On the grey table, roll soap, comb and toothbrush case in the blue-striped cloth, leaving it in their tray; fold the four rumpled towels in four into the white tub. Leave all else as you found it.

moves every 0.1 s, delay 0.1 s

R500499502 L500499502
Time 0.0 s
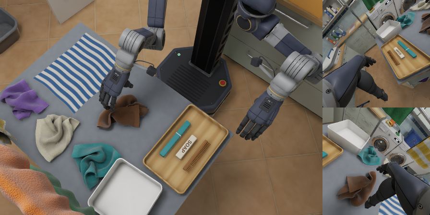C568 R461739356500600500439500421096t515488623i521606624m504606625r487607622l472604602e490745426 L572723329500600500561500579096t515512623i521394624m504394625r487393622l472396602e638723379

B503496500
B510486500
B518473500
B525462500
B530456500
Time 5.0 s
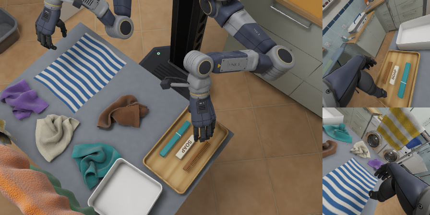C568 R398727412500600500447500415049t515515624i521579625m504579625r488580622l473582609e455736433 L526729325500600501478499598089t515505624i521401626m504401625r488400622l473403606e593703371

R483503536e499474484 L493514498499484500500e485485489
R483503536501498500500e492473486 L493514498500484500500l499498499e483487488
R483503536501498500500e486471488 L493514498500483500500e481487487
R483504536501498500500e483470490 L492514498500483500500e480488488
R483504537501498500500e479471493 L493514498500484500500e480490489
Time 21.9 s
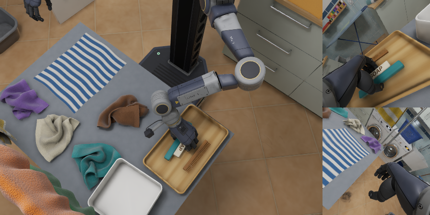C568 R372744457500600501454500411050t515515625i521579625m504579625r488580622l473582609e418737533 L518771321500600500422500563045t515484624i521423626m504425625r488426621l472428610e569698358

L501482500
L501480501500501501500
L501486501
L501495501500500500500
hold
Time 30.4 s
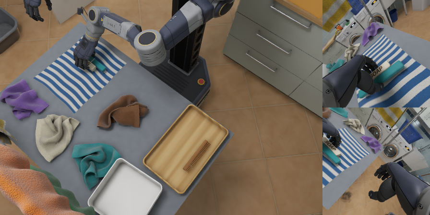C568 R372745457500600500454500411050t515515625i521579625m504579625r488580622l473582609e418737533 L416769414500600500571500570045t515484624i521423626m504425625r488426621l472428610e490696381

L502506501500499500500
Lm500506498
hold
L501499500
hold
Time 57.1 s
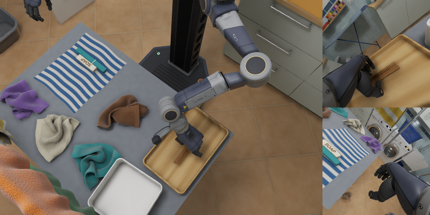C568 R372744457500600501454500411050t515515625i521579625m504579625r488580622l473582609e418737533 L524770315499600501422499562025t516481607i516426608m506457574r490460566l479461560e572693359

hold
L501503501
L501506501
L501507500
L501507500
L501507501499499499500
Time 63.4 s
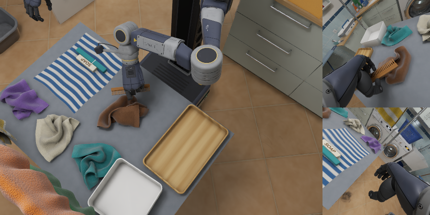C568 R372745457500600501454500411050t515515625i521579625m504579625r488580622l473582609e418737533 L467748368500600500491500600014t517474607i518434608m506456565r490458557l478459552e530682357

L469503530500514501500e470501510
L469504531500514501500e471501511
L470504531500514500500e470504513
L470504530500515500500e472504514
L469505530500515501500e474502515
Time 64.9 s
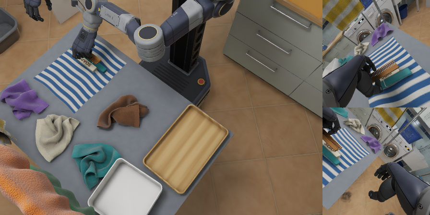C568 R372745457500600501454500411050t515515625i521579625m504579625r488580622l473582609e418737533 L417757414500600500562500579014t517474607i518434608m506456565r490458557l479459552e489690381

L500521501
L501520501e497509504
L501518501
L501510500
L502503500
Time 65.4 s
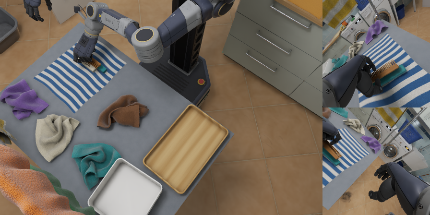C568 R372744457500600500454500411050t515515625i521579625m504579625r488580622l473582609e418737533 L416768415500600499564501577014t517474607i518434608m506456565r490458557l479459552e488695383

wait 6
L502499500
hold
hold
L501499500
L501501500
L501503500
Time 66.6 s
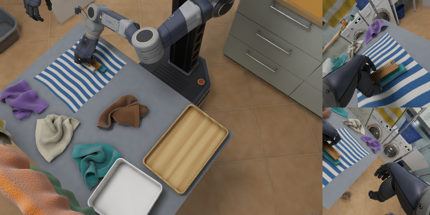C568 R372745457500600500454500411050t515515625i521579625m504579625r488580622l473582609e418737533 L416769415500600500564501577014t517474607i518434608m506456565r490458557l479459552e488696383

L502505500501500500500
L502505500
L501506500
L501506500
L501504500500499500500
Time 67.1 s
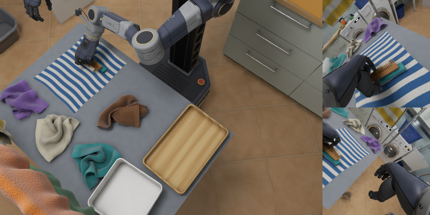C568 R372745457500600500454500411050t515515625i521579625m504579625r488580622l473582609e418737533 L416772415500600500564500577014t517474607i518434608m506456565r490458557l478459552e488698383

L502502500
hold
hold
Li501505497
Lt500499500i500502499
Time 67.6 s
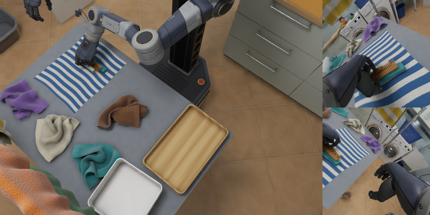C568 R372745457500600500454500411050t515515625i521579625m504579625r488580622l473582609e418737533 L416772415500600500563500578014t516474606i518434608m506456565r490458557l479459552e488698383

Lt500501500i500499500
Lt500502500i500498500
Lt500504501i500497500
L501500500t499505500i499496500
Lt499506500i499494500m500501503r500500502l500500502
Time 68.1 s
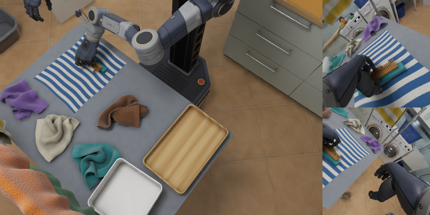C568 R372745457500600500454500411050t515515625i521579625m504579625r488580622l473582609e418737533 L416773415500600501563500578018t516476607i518431608m506456565r490458557l478459552e488699383

Lt500503500m500500506l500500503
Li499498499m500500506r500502506l500501503
Lm500500506r500501505l500500503
Lr500499503l500500502
Lr500500502l500500502
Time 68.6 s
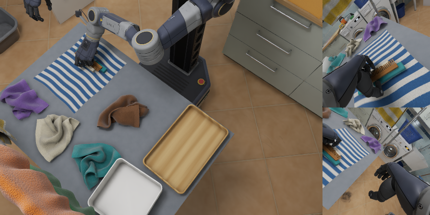C568 R372744457500600500454500411050t515515625i521579625m504579625r488580622l473582609e418737533 L416773415500600500563500578025t516481607i516426608m506456572r490460563l478460556e488699383

Lm500500501r500500502
Lr500501502
Ll501501501
hold
L501493500
L502483500l500501501
L506477500500502500500e502485496
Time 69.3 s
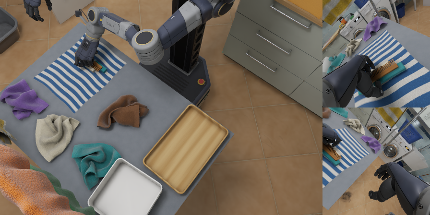C568 R372745457500600500454500411050t515515625i521579625m504579625r488580622l473582609e418737533 L416772415500600500563500578025t516481607i516426608m506457574r490460566l479460559e488698383

L513476500500504500500
L521481500499506501500
L528489500499508501500
L531494500499509500500
L531496499500509500500e518491484
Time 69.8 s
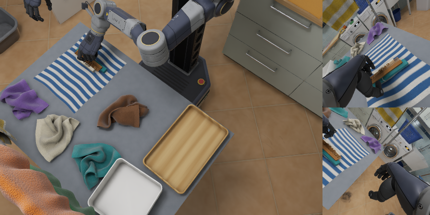C568 R372745457500600500454500411050t515515625i521579625m504579625r488580622l473582609e418737533 L424762415499600499570501572025t516481607i516426608m506457574r490460566l478461560e494691376

L531496500500509501500
L531495500499509501500
L528496500499508500500
L523497500500506500500
L514498500500504500500
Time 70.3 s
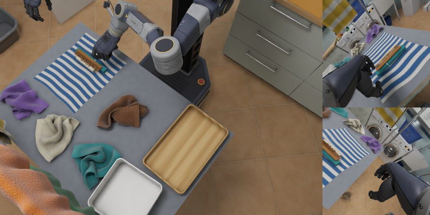C568 R372744457500600500454500411050t515515625i521579625m504579625r488580622l473582609e418737533 L440760415498600498581503559025t516481607i516426608m506457574r490460566l478461560e504688368

hold
hold
hold
hold
Li500499501
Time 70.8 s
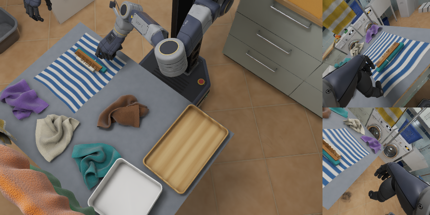C568 R372745457500600500454500411050t515515625i521579625m504579625r488580622l473582609e418737533 L443759415498600498583503556025t516481607i516426608m506457574r490460566l478461560e507687366

Lt501502505i500495508m500500507r500501502
Lt503511514i501485516m499492527r500502516l501502508
Lt500522516i502475514m498467545r498483545l500496531
Lt498527510i504477507m498445541r497453553l496469547
Lt500520503i502487501m499452522r497440535l491439534
Lt498509499i503495499m500473504r500455510l493442510
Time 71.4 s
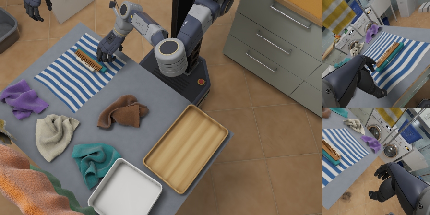C568 R372745457500600500454500411050t515515625i521579625m504579625r488580622l473582609e418737533 L443759415498600498583503556086t516507624i519396625m504415625r488431620l474446604e507687366

Lt499503499i502499500m500486499r501479499l499467494
Lr500488498l501490495
Ll501494497
Lm500499500
R504500500t500505500i500495500m500495500r500495500l500496500 Lt499489501i500506501m500507500r500507500l500506503
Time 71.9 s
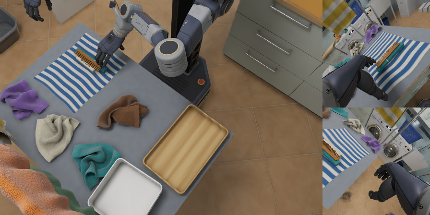C568 R372745457500600500454500411050t515515625i521579625m504579625r488580622l473582609e418737533 L443759415498600498583503556096t516512623i521394624m504394625r487394621l472398604e507687366

R510503498499499500500 L502500500t499483501i500512501m500513500r500513500l500510505
R516505496499498500500t500505500i500495500m500495500r500495500l500496500 L503500500t500485501i500514500m500512500r500512500l500510504
R518506495t500505500i500496500m500495500r500495500l500496500 L504500501t500487500i500511500m500512500r500512500l500511503
R519506494500498500500t500501500i500499500m500499500l500495500 Lt500486500i500512500m500512500r500512500l500511501
R519506494499498500500t501510498i500495499m500497499 L503500501t500486500i500513500m500512500r500512500l500514500
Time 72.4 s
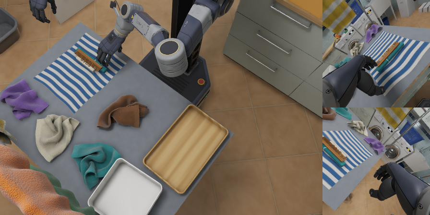C568 R378747456500600500456500410036t515521625i521573625m504572625r488573622l473576609e421740533 L444760415498600498583503556066t515492624i521411625m504410625r487410622l472413609e507687366

R519506495499498501500t500501500i500501500m500499500 Lt500488500i500512500m500512500r500512500l500512500
R519506495499498501500t501511497i500495499m500496499 L503500501t500492500i500511500m500512500r500512500l500505500
R519506495500498500500t500498501i500502501m500501501e509506500 L503500500t500499500i500505500m500506500r500505500l500503500
R518506495500498500500t500497501i500500501m500500501e508505500 L503501500500500501500t500498500i500504500m500505500r500505500
R519506495499497500500i500501501e510508499 L503501501t500497500i500503500m500501500
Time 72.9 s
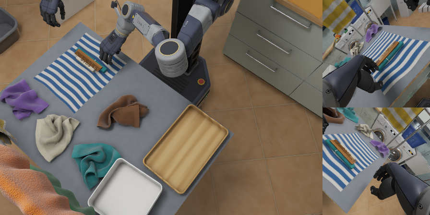C568 R388751453499600498459498409029t515527624i521571625m504571625r488571622l473573609e427745532 L445760415497600498583503556036t515479624i521428625m504427625r487426622l472426609e507687366

R519506495i500499500m500499500 L503500501t500501500i500501500r500501500e500497500
R519506495500498500500 L503500501t501494499i500504500m500502500r500501500
R519507495500498500500 L503500501t500499500i500499500m500502500
R518507495499498500500 L503501501t500500501i500499500
R518507495499498500500 L503501500t500502500
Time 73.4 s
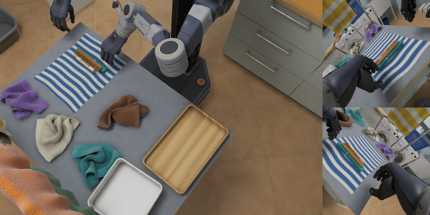C568 R397755450499600497463497407032t515524625i521570625m504570626r488571622l473573609e433750531 L446760415497600498583503556030t515475624i521430625m504430625r487429622l472427609e507687366

R518507495500498500500 L503501500t500501500
R515506496 L503501501
R512505497500499500500 L502502501
R510505498 L502502501
R509504498
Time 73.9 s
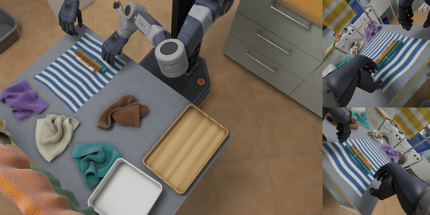C568 R405759447499600497465497406032t515524625i521570625m504570626r488571622l473573609e440754529 L446761416497600498583503556032t515477624i521429625m504430625r487429622l472427609e507688366

R508504498500499500500 L502501500
R507505499e510507495 L502502500
R507505498e521518477 L502503500
R507505498499500501500e532525459 L502504501
R506505498e537524448 L502504500
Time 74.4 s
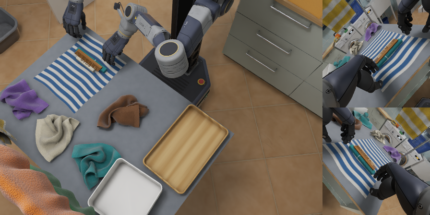C568 R408762446499600496466496406032t515524625i521570625m504570626r488571622l473573609e447759524 L447763416497600498583503556032t515477624i521429625m504430625r487429622l472427609e507689366

R507506499e536517446 L502503500
R508506499501500500500e533509452 L502503500
R507506499 L502503501
hold
R502501501
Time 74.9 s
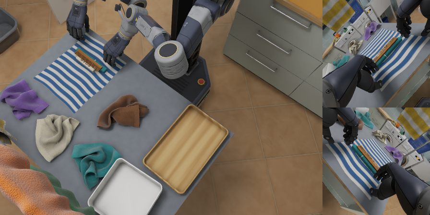C568 R411765445499600496466496406032t515524625i521570625m504570626r488571622l473573609e467767497 L447765416497600498583503556032t515477624i521429625m504430625r487429622l472427609e507690366

hold
hold
L501500500
hold
R502499500
hold
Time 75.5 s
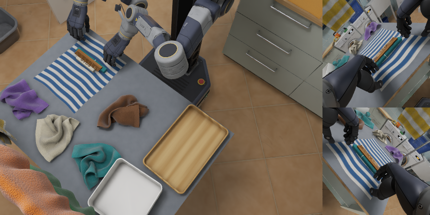C568 R411765445499600496466496406032t515524625i521570625m504570626r488571622l473573609e468767496 L447765416497600498583503556032t515477624i521429625m504430625r487429622l472427609e507690366

R502500500
hold
hold
R500503501 L501504501
R500508501 L500508501499500500500
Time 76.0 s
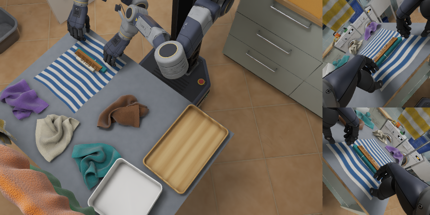C568 R411765445499600496466496406032t515524625i521570625m504570626r488571622l473573609e469767495 L447765416497600498583504556032t515477624i521429625m504430625r487429622l472427609e507690366

R501510500e516498478 L500510500
R502510500e513497486 L501509500
R501510501e513496489 L501509501
R501510502e512495490 L501509501
R501509502501499500500e508497493 L501509500
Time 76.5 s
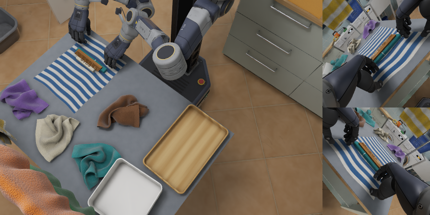C568 R411770445499600496466496406032t515524625i521570625m504570626r488571622l473573609e477766485 L447770416497600498583504556032t515477624i521429625m504430625r487429622l472427609e506693367

R501508501e505498496 L501508500
L500505501
hold
hold
hold
R501501500 L501500500
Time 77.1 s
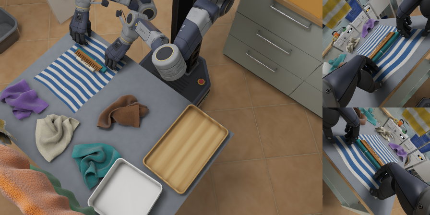C568 R411773446499600497467497406032t515524625i521570625m504570626r488571622l473573609e480765483 L447773416497600498583504556032t515477624i521429625m504430625r487429622l472427609e505696367

R500502500e500500503 L501501500
Re500501504
R501501501
hold
hold
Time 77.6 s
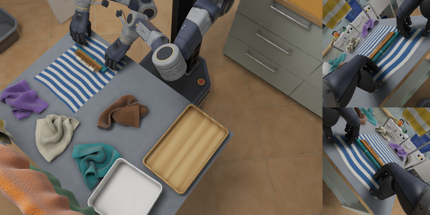C568 R411774446499600497467497406032t515524625i521570625m504570626r488571622l473573609e480765483 L447774416497600498583504556032t515476624i521429625m504430625r487429622l472427609e505696367

R500501499t500504500i500496500m500495500r500495500l500496500 L500501500t500496500i500504500m500504500r500504500l500505500
R499501498t500505500i500495500m500494500l500495500e497502506 L499501499t500495500i500505500m500505500r500505500
R499501498t500506500i500495500m500494500r500495500l500495500e496502508 L498501499i500505500m500505500r500505500l500505500
R499501498t500507500i500495500m500494500r500495500l500495500e497502507 L497501498t500495500i500505500m500505500r500505500l500505500
R499501497t500507500i500495500m500494500r500495500l500495500e498501506 L497501498t500494500i500505500m500505500r500505500l500505500
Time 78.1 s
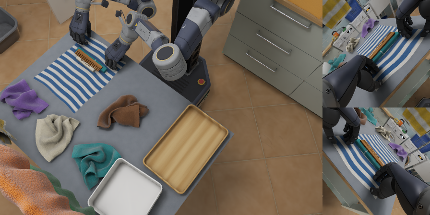C568 R411774445499600497467497406023t515526625i521565625m504564626r488566622l472568609e479765485 L447774416497600498583504556024t515474625i521434626m504435625r487435622l472432609e505696367

R499501497t500507500i500495500m500494500r500495500l500495500e498501505 L498501498i500506500m500505500r500505500l501505500
R499501497t500508499i500495500m500494500r500494500l500495500e498501505 L498501498t500493499i500506500m500505500r500505500l501505500
R499501498t501509499i500495500m500494500r500495500l500495500e498501504 L498501498t501493499i500506500m500505500r500505500l500505500
R499501497t501508499i500494500m500494500r500494500l500494500e499500503 L498501498t500493500i500506500m500505500r500505500l500505500
Rt500507500i500494500m500494500r500494500l500494500e499500502 L499500498i500506500m500505500r500505500l500505500
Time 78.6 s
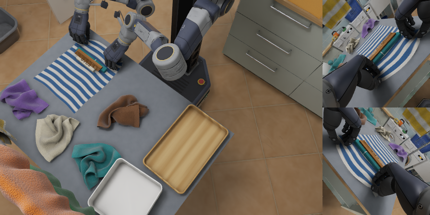C568 R411774444499600497467497406006t515535625i521557626m504554626r488557622l472559609e477766489 L445774415497600498583503556010t515468624i521443626m504443625r487443622l472441609e505695367

R500501499t500506500i500494500m500494500r500494500l500494500 L499501499t500494500i500506500m500505500r500505500l500505500
Rt500507499i500494499m500495499r500494500l500494500 Lt500493499i500507499m500505500r500505500l500505500
R500501499t500509499i500494498r500495500l501494500 L500501500t500492499m500505500r500505500l500505500
Rt500507499 Lt500493500i500504499m500505500r500505500l500505500
Rt502516494i499492497m500496498 Lt501494498m500501499
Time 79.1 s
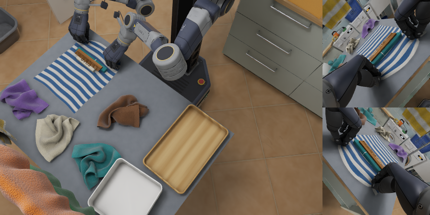C568 R411774443499600497467497406000t515539626i521550625m504547626r487548622l472550610e476766490 L445774414497600498583504556000t514463625i521451625m504451626r487450622l472448609e505695367

Rt503528487i498487495m501492496 Lt502480492i499510496m500505497
Rt505535480i498481491m501490494 Lt504468484i498516492m501509495
Lt505465481i497520490m501510495
Lt506469483
R501500501t505531482 Lt506470484
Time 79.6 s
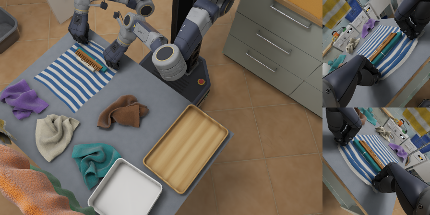C568 R410774443499600497467497406000t515546624i521551626m506547625r488547622l473548609e476766489 L445774414497600498583504556000t513454622i521453624m503453625r487453622l472451609e505695367

hold
hold
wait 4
R501497500 L500498500
R500495500 L500496499
R500494499 L500494499
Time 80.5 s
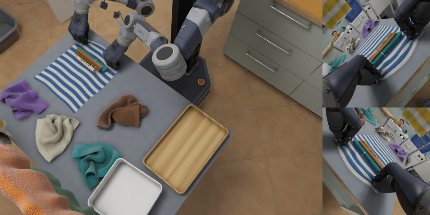C568 R410774443499600497467497406000t515546623i521551626m506546625r488547622l473548609e476766490 L445774414497600498583504556000t512453623i521454624m502453625r487453622l472451609e505695367

R500493499 L500493500e500492499
R500493499 L500493500
R500494500 L500494500
R501496500 L500496500
Rt501503499i500496498m498502499r500504500l500504500 Lt503506502i500496501m502497500r500496500l500496500
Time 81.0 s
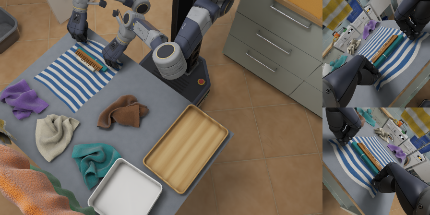C568 R410770442499600497467497406000t515546623i521551626m506546625r488547622l473548609e471767494 L444770414497600498583504556000t512452622i521454624m502452625r487453622l472451609e506692367

hold
Rt501506498i499494498 Lt503501501i500500499m502499500
Rt502514494i499490496m500498499 Lt503489495i500508497m501504498
Rt501509496i499492497m500499499 Lt502494497i500506498m500502499
Rt500500499i500497499m500501501 Lt501503500i500501500m499500500
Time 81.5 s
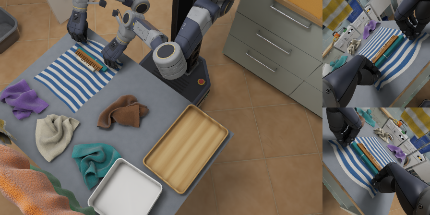C568 R410770442499600497467497406000t515545624i522552626m504549625r488551622l473552609e470767494 L444770413497600498583504556000t513452622i522449625m504449626r487449622l472447609e506692367

Rt500499499i499498499
hold
Rm499501500l500501500 Li500501500m500499500
R500500500t500496501i500503501m499506501r500504500l499505500 Lt500507501i501496501m500495501r500495500l500495501
Rt500486501i501511501m499511501r500513500l499513500 L502500500t500517502i501486502m499489502r500486501l500491501
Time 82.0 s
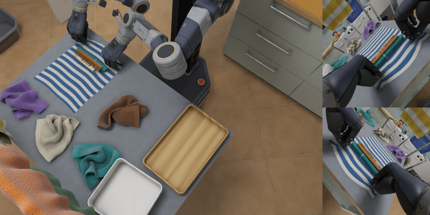C568 R410770442499600497467497406000t515543623i522552626m504549625r488551622l473553609e470767494 L444770414497600498583504556000t513454622i523449626m503450625r487449622l472447609e506692367

R500500501499500500500t500480501i501516501m500518501r500517500l499514500 L502500500499500501500t500523501i501481501m499485501r500482501l500483500
Ri500515499m501512499l500513500 L502500500i501482500m500485499r500488499
R500499501m501510499r500508500l501509500 L502500501499500501500t501509500i499493498m501490499r500493499
Li498496498l501496499
R500500501i499501500 L502500500500500501500
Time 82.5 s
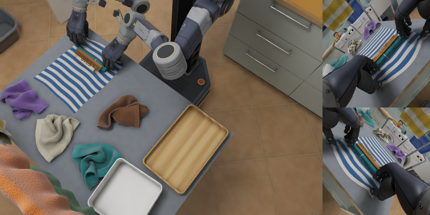C568 R409770442499600496467496406030t514524624i522570626m504567625r487569622l472570610e470767494 L445770413496600496583505556031t513477623i523431627m503431626r487431622l472430610e506693367

R500500501499500501500 L502500500t501500501
R500500501t501501500i499499499 L502500500499500501500
Lt501499501i499501500m501501500
Ri500499500m500499500 Lm501501499
hold
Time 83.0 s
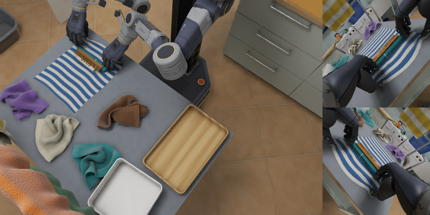C568 R409770442498600495467495406032t515523624i521570625m504570625r487571622l473573610e471767493 L445771413494600496582507556033t515477624i521430625m503430626r487430622l473428609e506693367

Lt500499500
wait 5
R501502500 L501502501
R501505500 L502505501
R501506500 L502506500
R501506501 L501505500
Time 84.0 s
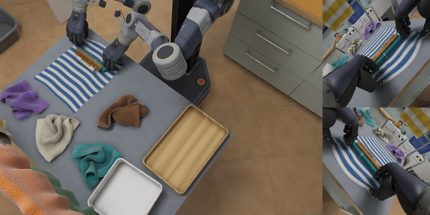C568 R409771442498600495467495406031t515524624i521569626m504569625r487571622l473573610e473767492 L445772413495600496582507556031t515476625i521431625m504430625r487430622l473428609e506694367

R501506501 L501506500
R501506500m500501501 L501507501m500499501
R501505499m501502501
L500504500
hold
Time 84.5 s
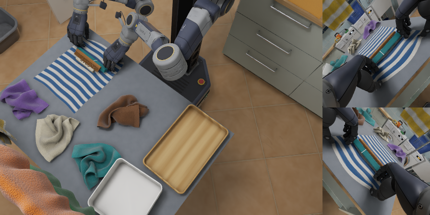C568 R409774443498600495466495406031t514523624i521569626m504569625r487571622l473573610e475766490 L445773414494600496582507556030t514476624i521431625m504431625r487430622l473428609e505695367

Rt501500501 Lt502500500
hold
hold
hold
Rt501500500 Lt502500500
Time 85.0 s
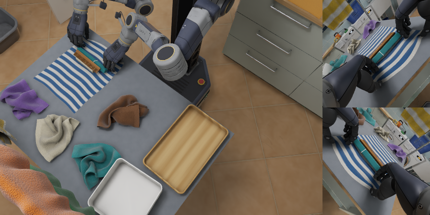C568 R409774443498600496467495406031t514524624i521569626m504570625r487571622l473573610e475766491 L445773413495600496583507556031t514476624i521431625m504430626r487430622l473428609e506695367

Lt503500500
Rt501504500i500496500m500496500r500496500l500498500 Lt502497500i500504500m500504500r500503500l500503500
R500502499t501505500i500494500m500495500r500494500l500496500 L500503500t501496501i500505500m500505500r500505500l500505500
Ri500494500m500495500r500494500 L500503499i500506500m500506500r500505500l500505500
R499502498t501506500i500496500m499495500r500495499l500495500 L499503499t501495500i500505500m500505500r500505500l500505500
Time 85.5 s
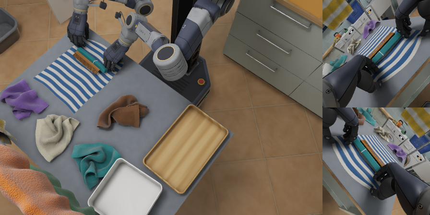C568 R409774443498600496467496406028t514524625i521566626m505567626r487567622l473571610e475766491 L445773414495600496583507556027t514476624i521434626m504433626r487432622l473430609e506695367

Rt501506499i500498499m500499499r500494500l500492500 L498504498t501493500
R499503497t501512498i500496499m500498499r500494500l500492500 Lt501494499r500507500l500507500
Rt502514497i500495499m500497499r500495500l500494500 L498504498t502488498i500504499m500502499r500507500l500507500
R499502497 L498504497t502492499i501500500m500500499r500499500l500500501
Ri500497499l500498500 Lt501493499i500499500m500499500l500496500
